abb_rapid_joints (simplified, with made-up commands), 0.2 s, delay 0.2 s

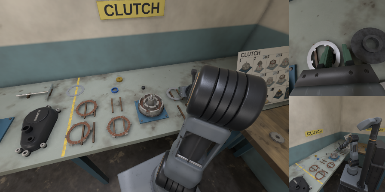R joints 50 5 131 96 26 61, 409 -287 30, 76 -22 -62, -28 -96 0, 30. Torso joints 292. Base. Head -23 46. Camera 14 135 521, 64 -28 -72, -39 -92 0
MoveAbsJ [50.0,4.8,131.5,96.0,26.3,60.9], v10, fine, tool0;
g_MoveTo 30.3;
Set_torso [291.6];
Set_base [0.0,0.0,0.0];
Set_head [-23.2,45.8];

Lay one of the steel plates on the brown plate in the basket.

MoveAbsJ [49.9,4.9,131.5,96.0,26.2,60.8], v10, fine, tool0;
g_MoveTo 0.3;
